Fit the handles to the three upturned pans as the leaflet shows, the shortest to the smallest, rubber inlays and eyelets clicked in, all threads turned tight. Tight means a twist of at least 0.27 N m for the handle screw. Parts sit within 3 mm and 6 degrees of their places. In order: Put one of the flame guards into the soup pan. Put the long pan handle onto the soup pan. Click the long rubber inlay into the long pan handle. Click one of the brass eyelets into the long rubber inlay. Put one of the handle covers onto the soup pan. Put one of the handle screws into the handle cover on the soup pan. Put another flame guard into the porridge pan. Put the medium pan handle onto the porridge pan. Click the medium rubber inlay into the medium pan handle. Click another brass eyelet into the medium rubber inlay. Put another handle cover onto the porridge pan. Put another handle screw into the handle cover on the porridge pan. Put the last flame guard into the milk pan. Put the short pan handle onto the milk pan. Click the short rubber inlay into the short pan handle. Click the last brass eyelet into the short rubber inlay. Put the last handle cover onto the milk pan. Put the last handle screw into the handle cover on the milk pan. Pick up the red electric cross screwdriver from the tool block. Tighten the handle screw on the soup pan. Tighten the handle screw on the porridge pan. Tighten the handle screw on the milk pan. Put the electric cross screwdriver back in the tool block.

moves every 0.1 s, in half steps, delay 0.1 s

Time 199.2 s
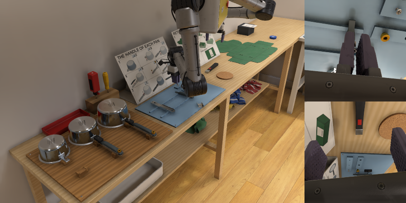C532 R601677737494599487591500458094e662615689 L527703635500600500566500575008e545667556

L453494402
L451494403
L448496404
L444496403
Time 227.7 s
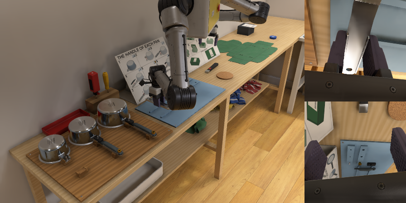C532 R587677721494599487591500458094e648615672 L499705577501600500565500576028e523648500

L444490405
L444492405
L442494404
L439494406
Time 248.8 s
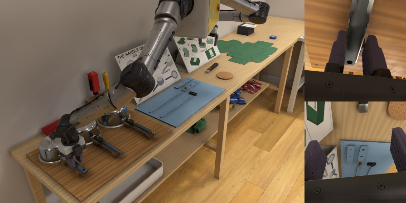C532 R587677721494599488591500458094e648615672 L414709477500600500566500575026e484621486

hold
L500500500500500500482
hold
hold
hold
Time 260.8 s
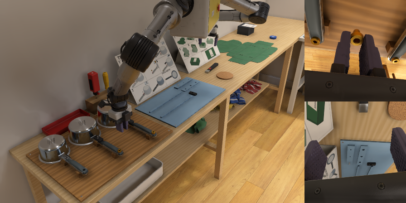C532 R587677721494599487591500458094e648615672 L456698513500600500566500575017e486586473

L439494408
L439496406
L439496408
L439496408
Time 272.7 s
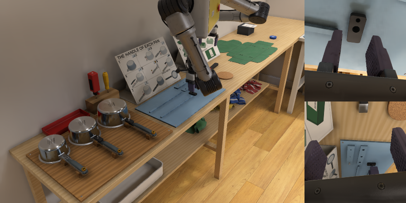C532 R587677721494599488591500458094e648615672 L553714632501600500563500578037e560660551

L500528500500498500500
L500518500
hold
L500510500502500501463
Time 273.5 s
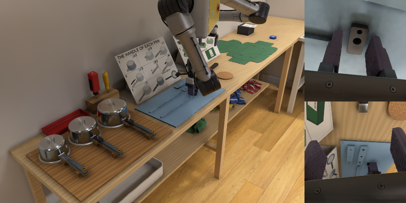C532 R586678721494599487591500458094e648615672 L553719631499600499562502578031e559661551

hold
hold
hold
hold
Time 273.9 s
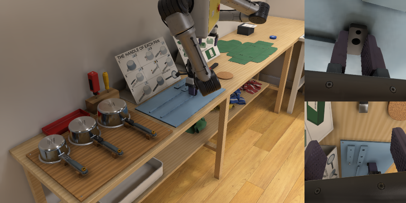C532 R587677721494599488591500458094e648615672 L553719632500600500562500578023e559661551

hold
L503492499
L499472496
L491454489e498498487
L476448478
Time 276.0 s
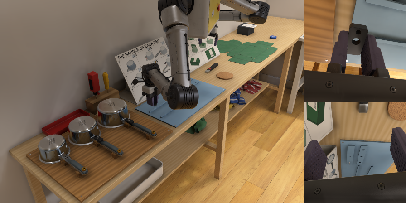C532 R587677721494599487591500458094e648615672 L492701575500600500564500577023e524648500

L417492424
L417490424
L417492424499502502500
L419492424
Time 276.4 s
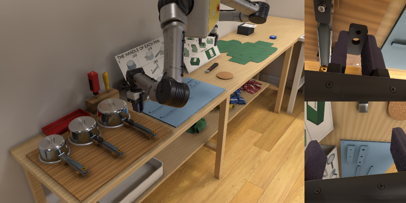C532 R587677721494599487591500458094e648615672 L474699558500600500564500577023e514637489

L419492424
L417490424500500500500
L417490422
L417490422
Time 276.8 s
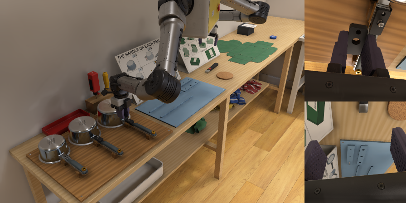C532 R587677721494599487591500458094e648615672 L457697542500600500565500576023e505625481

L417490424
L417490424
L417490424
L419492424500502500500
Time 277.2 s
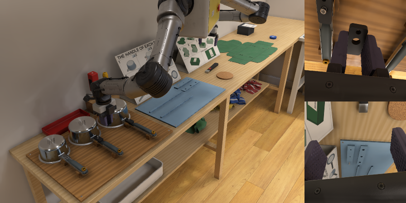C532 R587677721494599488591500458094e648615672 L439695526500600500565500576023e498617478

L419492424
L419492424
L417492424
L419494424
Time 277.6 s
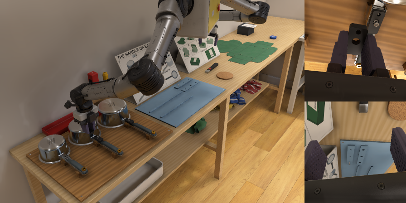C532 R587677721494599488591500458094e648615672 L422693510500600501565499576023e491616480

L422500428
L428506434
L446514452497502501500
L464520468
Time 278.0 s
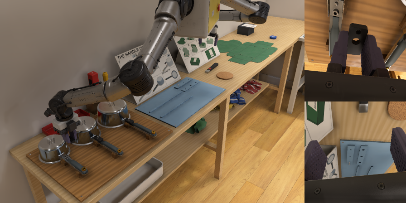C532 R587677721494599488591500458094e648615672 L405693494500600501565499576023e482620486

L482522484
L495518494
L500510500
hold
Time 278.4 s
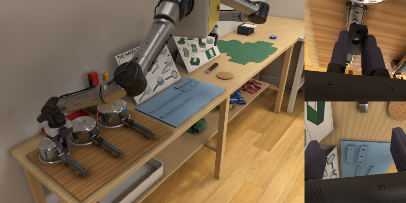C532 R587677721494599488591500458094e648615672 L400697490500600500566500575023e477623491

hold
hold
L503512497
L506524494
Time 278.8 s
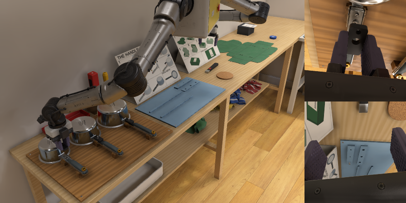C532 R587677721494599488591500458094e648615672 L400697490500600500566500575023e477624491

L506534495
L503536497
L501534498
L501528498
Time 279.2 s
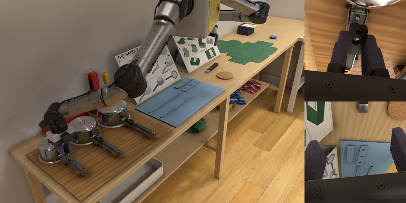C532 R587677721494599488591500458094e648615672 L401704489500600500566500575023e477626494

L500518500
L500512500
hold
hold
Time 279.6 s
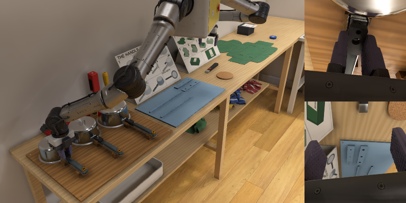C532 R587677721494599488591500458094e648615672 L401708489500600500566500575023e475628496

hold
L500500500
L500504500
L500506500
L500506500
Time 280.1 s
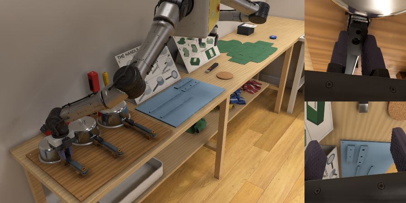C532 R587677721494599488591500458094e648615672 L401709488500600500566500575023e475629497

L500506500
L500508500
L500508500
L500506500
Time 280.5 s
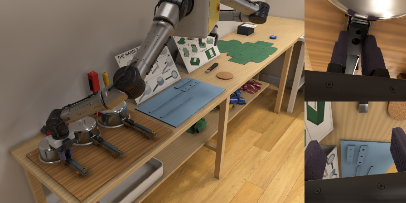C532 R587677721494599488591500458094e648615672 L401710488500600500566500575023e475630498

hold
L500502500
hold
hold
L500500500
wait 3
L500500500500500500510
L500500500500500500509
hold
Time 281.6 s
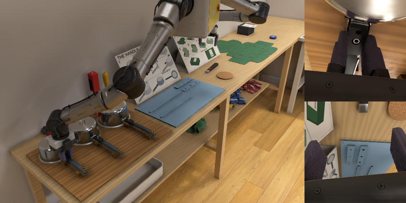C532 R587677721494599488591500458094e648615672 L401711488500600500566500575025e475630498

hold
L500494500500500500491
L500478500
L506460508
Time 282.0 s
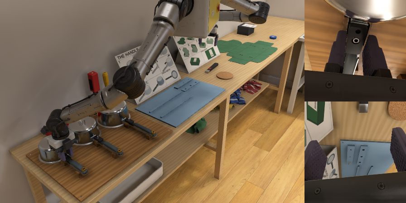C532 R587677721494599488591500458094e648615672 L401710488500600500566500575024e475630498

L519442525
L538440547
L556454570
L566474585
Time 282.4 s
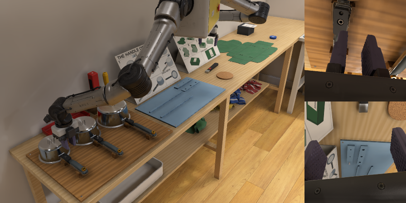C532 R586677721494599487591500458094e648615672 L406698495499600499566501575024e481623489

L568488590
L568496590
L568500590
L570502591
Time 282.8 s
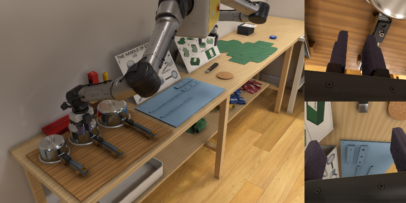C532 R587677721494599488591500458094e648615672 L422696516499600499566501575024e490619482

L570502591
L570502591
L570502591
L568500590
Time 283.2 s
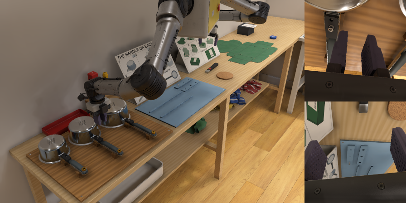C532 R587677721494599488591500458094e648615672 L435696533499600499566501575024e494622483

L569500588
L569500588
L568502590
L568502590
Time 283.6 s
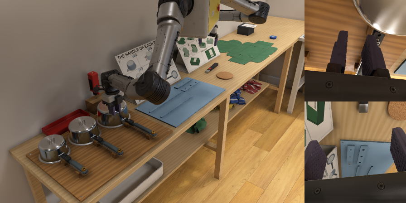C532 R587677721494599488591500458094e648615672 L450696552500600500566501575024e497631487

L568500590
L569500588
L569500588e527564563
L569502588
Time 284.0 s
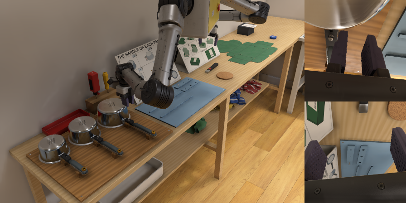C532 R586677721494599488591500458094e648615672 L466696573500600500566501575024e503646500

L568500590
L566500590
L568500590
L571502589
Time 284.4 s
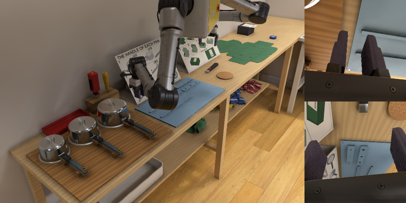C532 R586677721494599488591500458094e648615672 L479696590500600500566500575024e507655512

L569500588
L567500588
L568500590
L571500589
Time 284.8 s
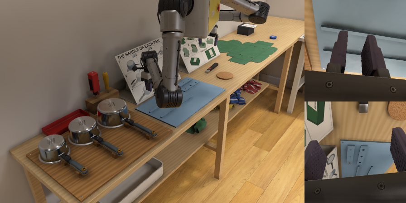C532 R586677721494599488591500458094e648615672 L493696609500600500566501575024e513664529

L569500588
L569500588
L568500590
L568500590
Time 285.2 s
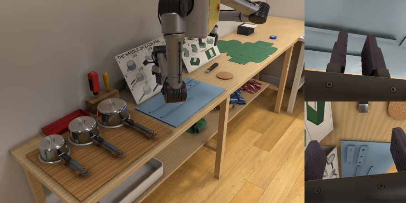C532 R587677721494599488591500458094e648615672 L510696630500600500566501575024e523669552

L567504588e531500583
L567510588e530496578
L566520585e531492577
L560534577e530490566
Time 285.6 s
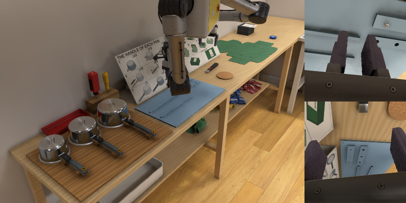C532 R586677721494599488591500458094e648615672 L524698649500600499566501575024e529669569

L545552556e522492544
L529558534e511494524
L511548512
L501530503
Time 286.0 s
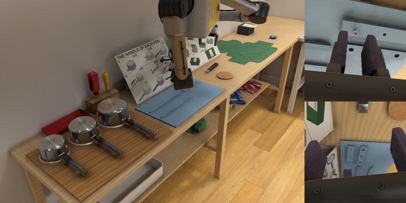C532 R587677721494599488591500458094e648615672 L531708658500600499566501575024e532667576

L499514497
hold
hold
L500510500
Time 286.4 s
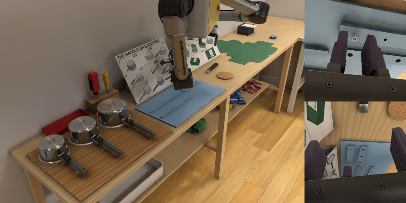C532 R587677721494599488591500458094e648615672 L531711657500600500566500575024e532667576

L500522500
L500526500
L500526500
L500520500
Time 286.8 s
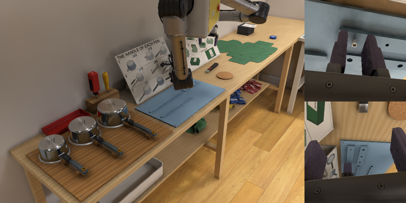C532 R587677721494599488591500458094e648615672 L531716658500600500566500575024e532667576

L500512500
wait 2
L500500500500500500477
hold
L500502500
hold
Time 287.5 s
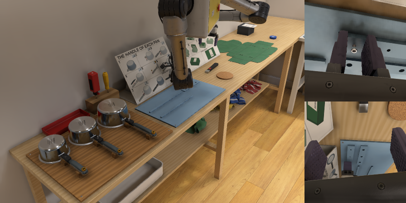C532 R587677721494599488591500458094e648615672 L531717658500600500566500575024e532667576

hold
hold
hold
hold
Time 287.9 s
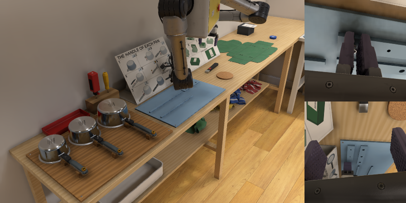C532 R587677721494599488591500458094e648615672 L531717658500600500566500575008e532667576

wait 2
L500482500
L499464497
L495454488
L486452471
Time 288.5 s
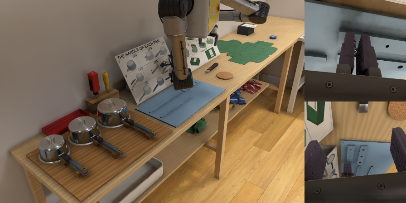C532 R587677721494599488591500458094e648615672 L531714657500600500566500575008e532667576

L472458441
L459470416e478510422
L454482400e472508408
L452490397e471502403
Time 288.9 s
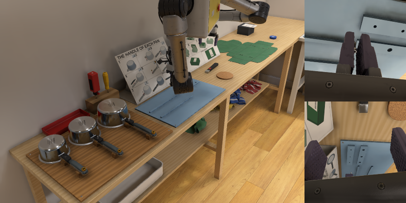C532 R587677721494599488591500458094e648615672 L525705646500600500566500575008e530669565

L452494397
L452496397
L450496399
L449496400
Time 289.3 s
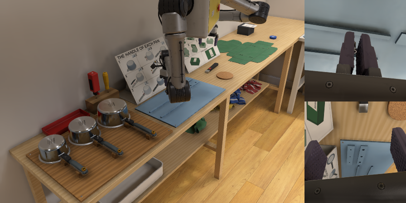C532 R587677721494599487591500458094e648615672 L514703622500600500566500575008e524667539

L447496402
L447496402
L444496403e463458405
L442494404
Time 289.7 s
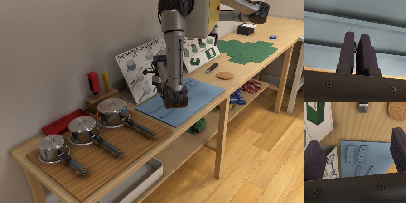C532 R587677721494599487591500458094e648615672 L503702601500600500566500575008e517660518

L439494406
L439496406
L437496407
L434494408
